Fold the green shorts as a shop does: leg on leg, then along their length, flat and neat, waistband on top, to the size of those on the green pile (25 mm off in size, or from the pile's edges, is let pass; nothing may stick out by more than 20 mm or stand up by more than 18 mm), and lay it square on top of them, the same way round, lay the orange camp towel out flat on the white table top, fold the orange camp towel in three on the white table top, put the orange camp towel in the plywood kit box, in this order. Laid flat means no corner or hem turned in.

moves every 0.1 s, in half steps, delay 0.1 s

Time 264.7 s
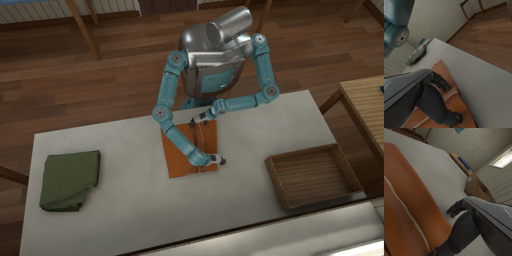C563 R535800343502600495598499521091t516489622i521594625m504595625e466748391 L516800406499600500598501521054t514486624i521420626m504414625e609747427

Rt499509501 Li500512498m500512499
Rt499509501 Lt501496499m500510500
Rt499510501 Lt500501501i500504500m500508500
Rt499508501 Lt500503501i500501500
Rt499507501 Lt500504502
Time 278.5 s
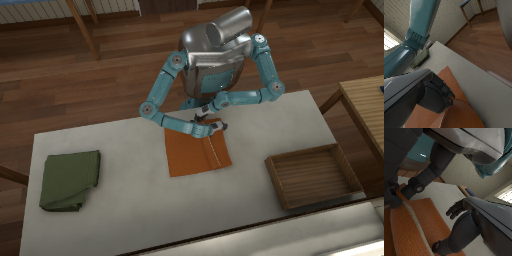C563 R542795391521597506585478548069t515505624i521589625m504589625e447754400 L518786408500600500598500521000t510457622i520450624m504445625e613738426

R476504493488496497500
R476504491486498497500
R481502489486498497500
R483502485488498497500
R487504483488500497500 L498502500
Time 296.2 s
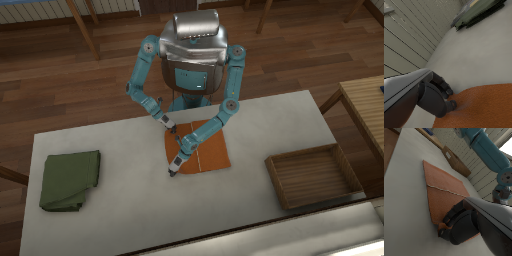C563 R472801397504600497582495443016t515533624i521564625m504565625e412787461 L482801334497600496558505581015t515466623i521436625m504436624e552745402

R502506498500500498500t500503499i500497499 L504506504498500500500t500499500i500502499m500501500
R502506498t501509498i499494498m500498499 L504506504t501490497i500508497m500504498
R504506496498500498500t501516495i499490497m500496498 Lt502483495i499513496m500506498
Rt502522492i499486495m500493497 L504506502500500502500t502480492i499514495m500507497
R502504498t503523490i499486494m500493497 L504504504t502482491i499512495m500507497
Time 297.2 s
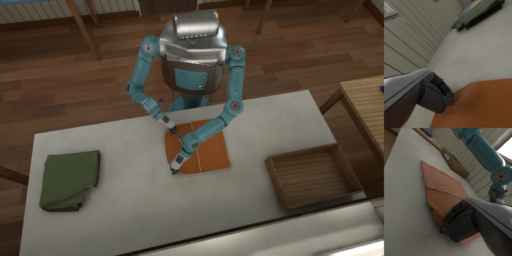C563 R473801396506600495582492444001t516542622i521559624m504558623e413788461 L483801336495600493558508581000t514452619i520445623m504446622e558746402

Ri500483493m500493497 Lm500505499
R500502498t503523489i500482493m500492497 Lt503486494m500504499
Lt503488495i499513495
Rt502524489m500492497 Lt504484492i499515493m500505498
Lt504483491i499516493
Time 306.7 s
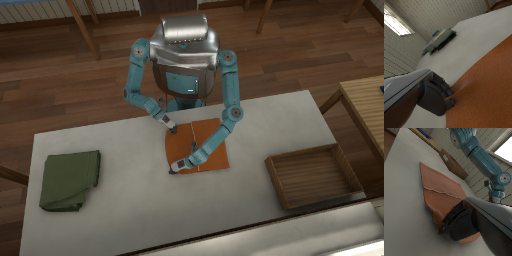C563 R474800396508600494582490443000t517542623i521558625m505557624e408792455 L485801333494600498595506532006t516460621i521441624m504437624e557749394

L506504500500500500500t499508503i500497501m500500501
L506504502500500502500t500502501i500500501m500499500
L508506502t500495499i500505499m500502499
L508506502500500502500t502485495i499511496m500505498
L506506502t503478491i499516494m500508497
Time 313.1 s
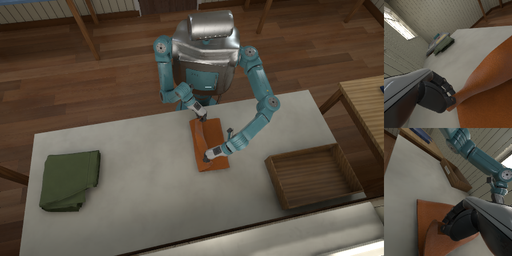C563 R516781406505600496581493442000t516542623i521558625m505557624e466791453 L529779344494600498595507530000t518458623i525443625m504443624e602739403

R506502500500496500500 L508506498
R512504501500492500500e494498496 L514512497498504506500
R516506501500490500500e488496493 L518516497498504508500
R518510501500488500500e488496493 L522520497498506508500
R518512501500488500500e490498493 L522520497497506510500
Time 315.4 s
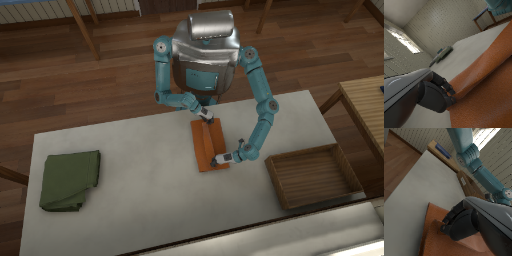C563 R527790407507600498595493470000t517542623i521558625m505556624e459789449 L539795342473596495594528518000t518458623i525443625m504443624e607753408

L498500500500500494500t500479490i495516493m500507497
L498500500501500490500t499493497i495507497m500502499
L498500500503500486500t498505501i497500500m500498501
L498500500503500484500t498511502i498494500m500494501
L496500498503500482500t499509502i499496500m500496501
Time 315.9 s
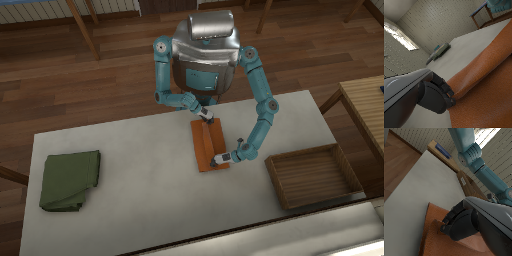C563 R527790407507600498595493470000t517542623i521558625m505556624e459789449 L539795342481598496596520518004t516461623i522443625m504442625e606751407

L494500498503500480500t499511501i499492500m500493500
L494500498505500478500t500503500i500498500m500498500
L494498500505500478500t500505500i500496500m500495500
L494498500503500480500t500501500i500499500m500498500
L496500500503500482500t500504500i500496500m500496500
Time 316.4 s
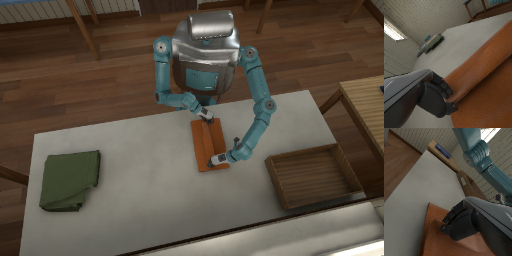C563 R526790407507600498595493470000t517542623i521558625m505556624e459789449 L538795341499600500598501518021t515471625i521435625m504435625e600746404

L498500498503500484500t500502500i500498500m500498500
L498498500501500488500t500505500i500495500m500496500
L500500500500500492500t500503500
L504502502
L506502502
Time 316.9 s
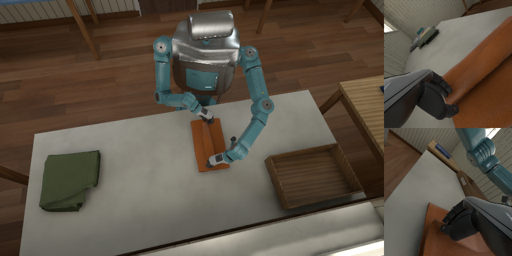C563 R527790407507600498595493470000t517542623i521558625m505556624e459789449 L538795341510599502598490518031t515476625i521430625m504430625e595743402

L512502503
L516504503
L518502503
L518502503
L518500503
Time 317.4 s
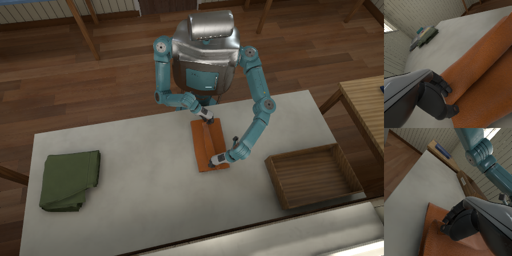C563 R527790407507600498595493470000t517542623i521558625m505556624e459789449 L542796342510600502598490518032t515476625i521429625m504430625e598743402

L518500503
L518500503
L518500503
L518500503
L518500505e516494503
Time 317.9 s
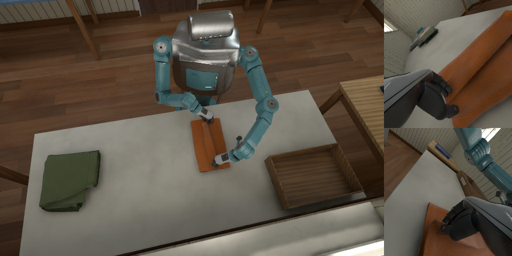C563 R527790407507600498595493470000t517542623i521558625m505556624e459789449 L546796343510600502598490518032t515476625i521429625m504430625e602744404

L518502505
L518500503
L518500503
L518500503
L518500503
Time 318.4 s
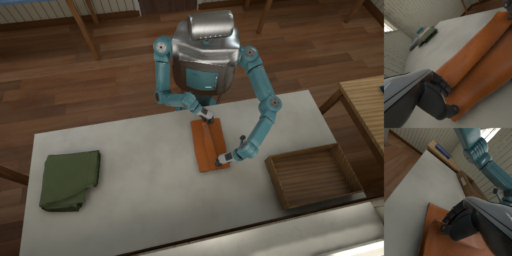C563 R527790407507600498595493470000t517542623i521558625m505556624e459789449 L551796344510599502598490518032t515476625i521429625m504430625e606743405

L518500503
L518500503
L516502503
L514500503
L510500503
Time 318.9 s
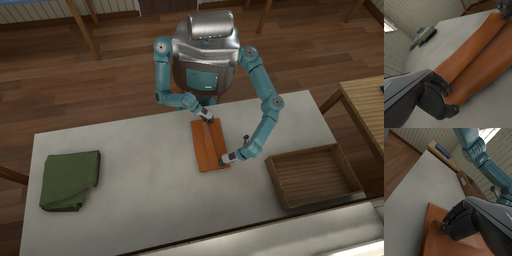C563 R527790407507600498595493470000t517542623i521558625m505556624e459789449 L555796345510600502598490518032t515476625i521429625m504430625e610743406

hold
L502502500
hold
L500500500
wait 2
L498496500500500502500t500501500
L498490500500500504500t500502500i500499500m500498500
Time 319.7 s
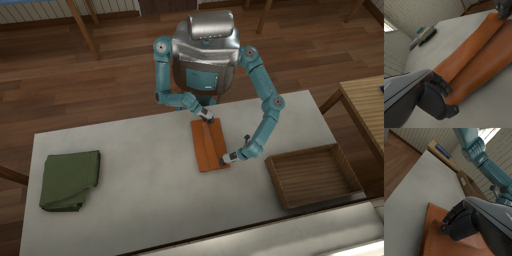C563 R527790407507600498595493470000t517542623i521558625m505556624e459789449 L556796345510600502598490518032t515476625i521429625m504430625e611743407

L494484502500502506500
L490478505498502508500t501502500i500498500m500498500
L484474507497502512500t501503500i500497500m500497500
L477472509497502514500m500498500
L469476512497502514500t500504500i500496500m500496500
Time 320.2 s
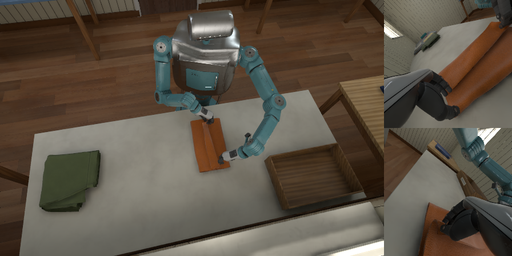C563 R527790407507600498595493470000t517542623i521558625m505556624e459789449 L553791346502600500599498517038t515479625i521427625m504426625e612743408

L461480516497504514500i500498500m500498500
L451484523497508514500t500505500i500496500m500496500
L442486527497508512500t500502500i500498500m500498500e496502498
L434490532497508510500t500505500i500495500m500495500e492502496
L430492534497510510500t500502500i500498500m500498500e488506497
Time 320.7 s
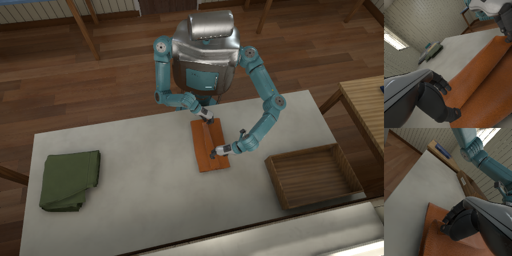C563 R527790407507600498595493470000t517542623i521558625m505556624e459789449 L541786351491600497599510512047t515484625i521422625m504422625e613744408

L428494536497510512500t500506500i500495500m500495500
L430494538497508512500t500502500i500498500m500499500
L432498540497510510500t500505500i500495500m500495500
L434500542498510508500t500502500i500498500m500498500
L433504544498512506500t500505500i500495500m500495500
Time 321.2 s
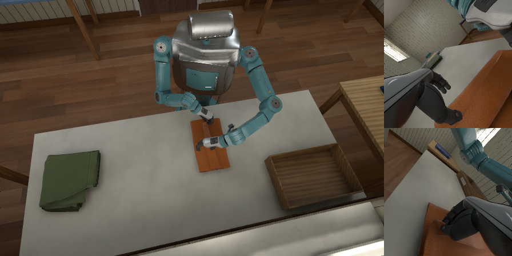C563 R527790407507600498595493470000t517542623i521558625m505556624e459789449 L522785361482598496598519503058t515489625i521417625m504417625e609747407

L435508547498512504500t500502500i500498500m500498500
L443510545498512504500t500505500i500496500m500495500e476506495
L456510542498510504500t500503500m500498500
L474512533498508504500t500503500i500497500m500497500
L488518527500506504500
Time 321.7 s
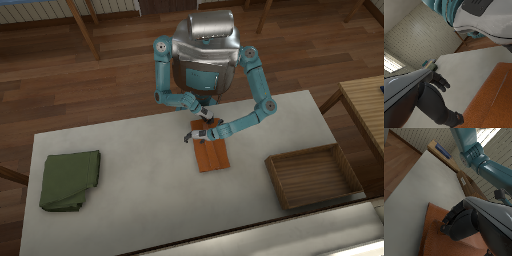C563 R527790407507600498595493470000t517542623i521558625m505556624e459789449 L507787373478597496597522493068t515494625i521412625m504412625e603750406

L499520518500504502500
L503520512498504502500
L504516508
L504512506
L508508502498500500500
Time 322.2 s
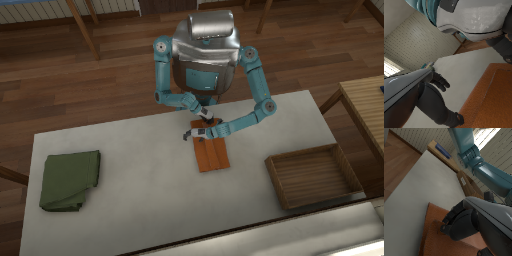C563 R527790407507600498595493470000t517542623i521558625m505556624e459789450 L507791377476597496597524489069t515495625i521411625m504411625e604753407

L512506503496500500500
L518506503494500500500
L522508505494500498500
L526508505492500498500
L526506503490500497500
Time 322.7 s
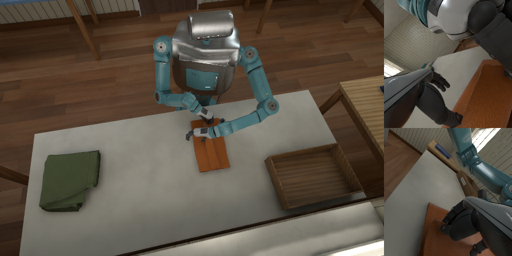C563 R527790407507600498595493470000t517542623i521558625m505556624e459789450 L511793377477597491597522488069t515495625i521411625m504411625e607754409

L526506499490498499500
L526504497492498500500
L527502491490498499500
L527502489490498499500
L525502487490498499500
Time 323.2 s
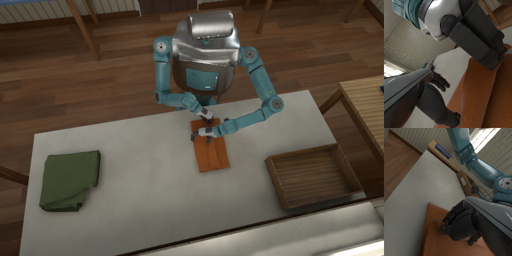C563 R527790407507600498595493470000t517542623i521558625m505556624e459789450 L518794376478596482597520488069t515495625i521411625m504411625e614753412

L523502483490496499500
L521502481490496501500
L519502477490494503500
L518500471488494503500
L518500467488492503500e512494505
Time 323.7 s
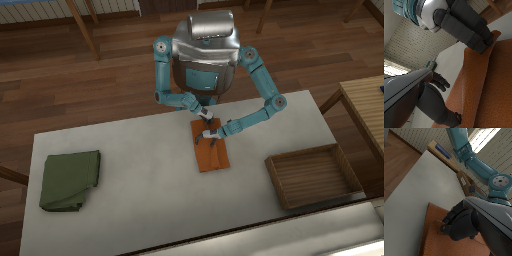C563 R527790407507600498595493470000t517542623i521558625m505556624e459789450 L524795371477593473597521490069t515495625i521411625m504411625e619753415

L518502465490492503500
L518502465490494503500
L518502463490494501500
L516502463492494502500
L512500469494496502500
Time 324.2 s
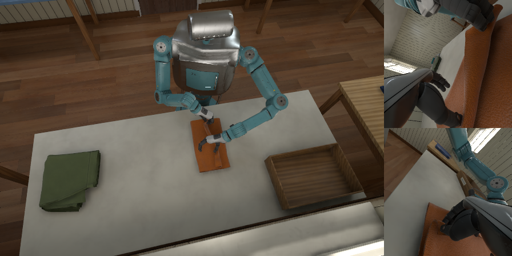C563 R527790407507600498595493470000t517542623i521558625m505556624e459789449 L528795361477590462597522494069t515495625i521411625m504411625e621753416

L509500478496496500500
L505500488
hold
hold
hold
R502502502502500502500
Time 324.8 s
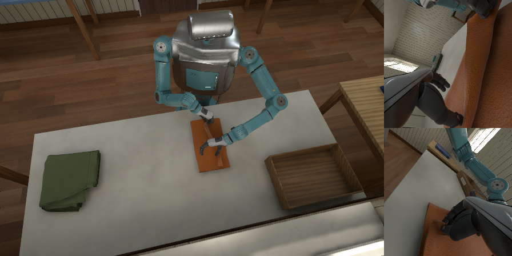C563 R527790407507600498595493470000t517542623i521558625m505556624e459789449 L530795357478589460597522495069t515495625i521411625m504411625e621753416

R504504502502498504500 L502500500
R506506502502498508500 L504500498
R508508502502496508500 L504500496
R508506502504496508500e503492486 L506500496
R508506500504498508500e497488482 L506500496502500502500
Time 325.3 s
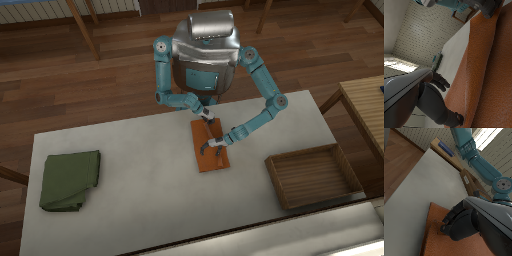C563 R528792407502600499596498472000t517542623i521558625m505556624e460788448 L531795356478589460597522495069t515495625i521411625m504411625e621753416

R508506500502498506500e495488484 L508500494
R506506500502498506500e493490488 L508500494
R504504502t501518492i499485494m500495498e494494492 L508500494500498500500
R504502502500500500500t499503499i500495498m499500500 L508500494
R506500500498500496500t498492501i501503500m499505501 L508500494
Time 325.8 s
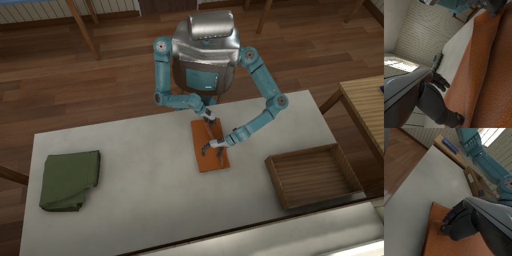C563 R529793408496600501596504473000t517542623i520558625m505556624e459785444 L533795355477589461597523496069t515495625i521411625m504411625e621753416

R506500500498500494500t498492501i501502500m499504501 L506498494
R508502500498500494500t498487501i500506500m500507500 L506500494502498500500
R510502501498500492500t499493501i500503500m500503500 L506500492
R510502503498500492500t500494500i500505500m500505500 L506500492500498502500
R508502502498500492500 L506500494500498502500
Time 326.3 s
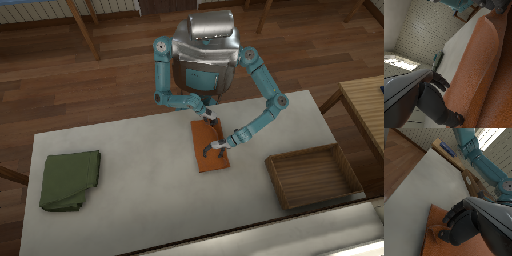C563 R531793408502600500596498473018t515530624i521563625m504563625e459786446 L535795354478589461597523497069t515495625i521411625m504411625e622753417

R508502502496500492500t500496500i500505500m500504500 L508500494
R510502501496500492500t500498500i500503500 L506498492502498500500
R510502501498500492500t500496500i500504500m500504500 L506500492
R510500501498500492500 L504498494500498502500
R508500502498500494500t500495500i500504500m500504500 L504500496
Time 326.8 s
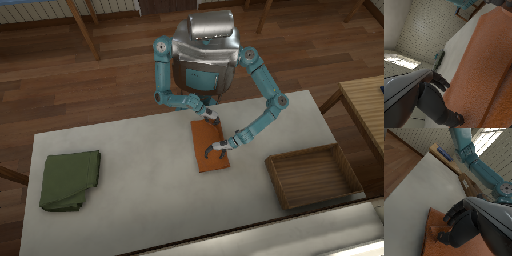C563 R534794408510600498596490473028t515525624i521569625m504569625e459788448 L536795352477589461597524499069t515495625i521411625m504411625e622753417

R508500502498500494500t500497500 L504500496
R508502500t500496500i500504500m500504500
L502500498
R504500500
hold
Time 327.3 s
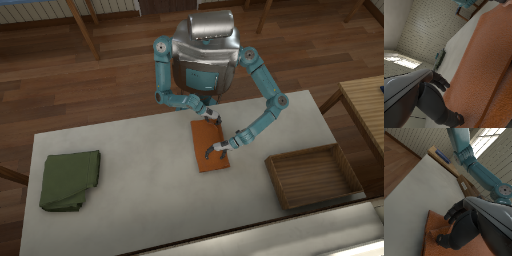C563 R536794408513599497595487473038t515520624i521574625m504574625e460789450 L537795351477589461597525500069t515495625i521411625m504411625e622754417

hold
hold
R500498500 L500496500
R500494500t501499500i500501500m500501500 L500492498i500501500
R500490500 L500484498m500501500
R498488500t500498500 L500478496t500499500
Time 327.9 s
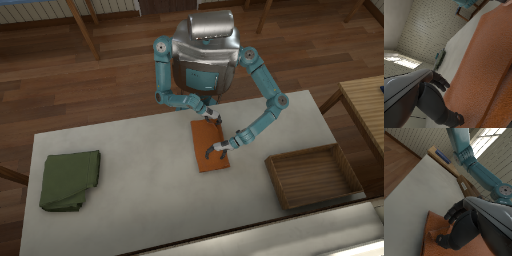C563 R536793408513599497596487474040t515520624i521574625m504574625e460789450 L537793351477589461597525500069t515495625i521411625m504411625e622753417

R498486500 L502474492t500496500i500503500m500502500
R498484498i500501500m500501500 L503474488502498500500t500499500i500502500
R498482498 L501474486506494500500t500497500i500503500m500502500
R496480500t500498500i500502500m500502500 L501474482510490499500t501491500i500507500m500504500
R496480498500494498500 L499478478514484499500t500499500i500502500m500501500
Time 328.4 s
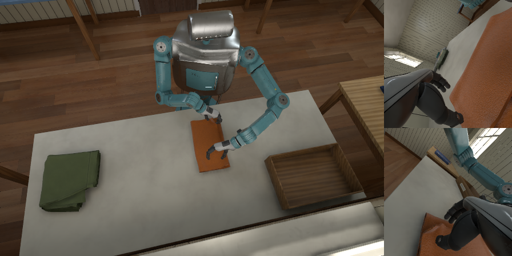C563 R536789408513599497595487473042t515518624i521576625m504576625e461788448 L538787348478590463597525503064t515493625i521414625m504413625e622751415

R496482496500490498500t500497500i500502500m500502500 L495480474518480499500t500494500i500504500m500503500
R494484494500486500500 L492480468520480497500t500503500i500497500m501500500e471474474
R490482491500484502500t500497500i500503500m500503500 L492480462520480497500t500501500i500499500m500501500e464472470
R489482487500484500500 L490482457520478497500i500498500
R489482485500484500500t500498500i500503500m500503500 L487486453520478497500i500501500
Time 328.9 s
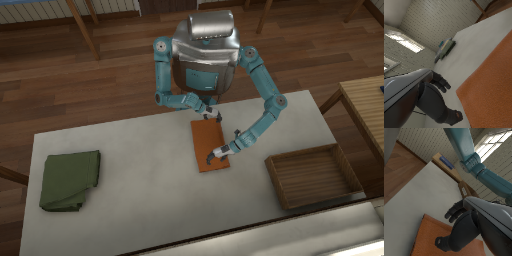C563 R534784407513599498598486484049t515515624i521579625m504579625e460784444 L536782340485596476595521524059t515490625i521416625m504415625e615745409

R487480483500484500500e483474473 L485486449520480497500m500501500
R487480483500484500500t500498500i500502500m500502500e474466469 L485486447520480499500t500499500m500502500
R487484483500486500500e473468473 L485488449516480499500t500496500i500503500
R489486485500490500500e481474479 L486492455512484497500t500499500i500501500
R493490490500492500500e489484485 L490496465510488499500t500496500i500503500m500502500
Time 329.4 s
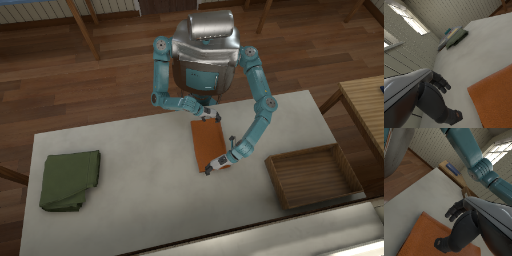C563 R531779402514599500599486498054t515512624i521581625m504582625e456777437 L533778328490599491589513544055t515488625i521418625m504417625e599739402

R494494492500494500500 L493498478506492498500t500501500i500499500m500501500
L499498488
hold
L500500500500500500500
hold
hold
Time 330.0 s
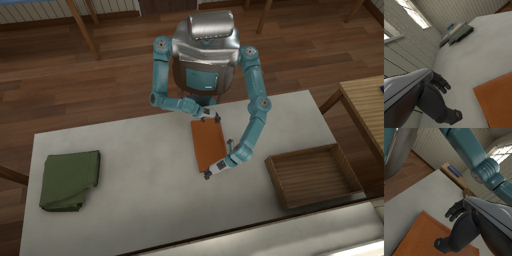C563 R530778401514599500599486501054t515512624i521582625m504582625e455775434 L532778324491599495587510548055t515488625i521418625m504418625e589736399

hold
R500500500498496500500
R500500500492492502500
R502502498486486505500
R502504498482480507500
R502504496475472509500
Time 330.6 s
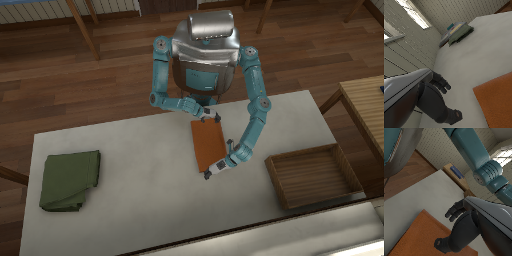C563 R530778401512599496599488507054t515512624i521582625m504582625e455774434 L532778324491599495587510548055t515488625i521418625m504418625e589736399

R502504494471466512500
R502504492467460514500
R504504492463456516500
R503504490459450518500
R503504488457442520500
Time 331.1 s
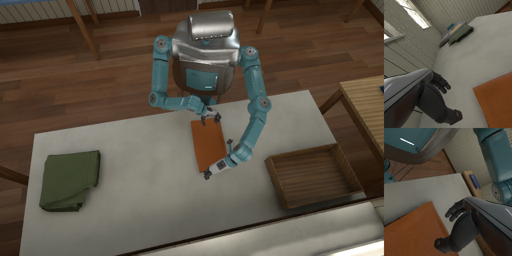C563 R530779398506596471592506540054t515512624i521582625m504582625e455769430 L532778324491599495587510548055t515488625i521418625m504418625e589736399

R501504486457438522500
R501504484457434526500
R501504482454428528500
R501502480456424530500
R499500478458420534500
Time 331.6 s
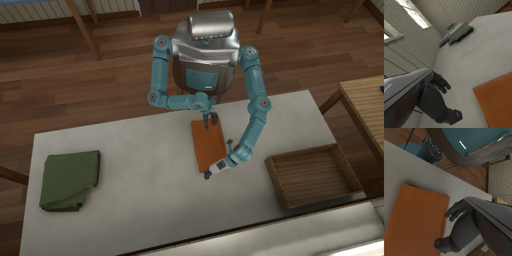C563 R531780393514579441551545573054t515512624i521582625m504582625e456759424 L532778324491599495587510548055t515488625i521418625m504418625e589736399

R497500478462418536500
R497502480466418538500
R495502482468416540500
R491502479472416545500
R487502479477418547500
